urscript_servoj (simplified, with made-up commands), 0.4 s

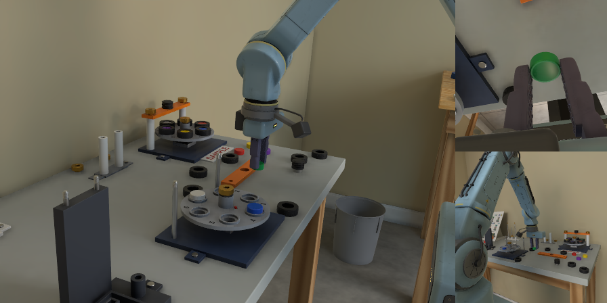R joints -11 31 -2 112 -10 42 0, 520 80 66, 1 0 -100, -4 -100 0, 24. Torso joints 506. Base. Camera 224 867 367, 39 -86 -32, -90 -43 5
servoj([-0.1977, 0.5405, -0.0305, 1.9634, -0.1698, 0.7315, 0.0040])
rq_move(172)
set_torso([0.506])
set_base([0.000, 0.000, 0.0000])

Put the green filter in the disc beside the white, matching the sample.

servoj([-0.3294, 0.4904, 0.0133, 1.8134, -0.2733, 0.9680, -0.0309])
rq_move(188)
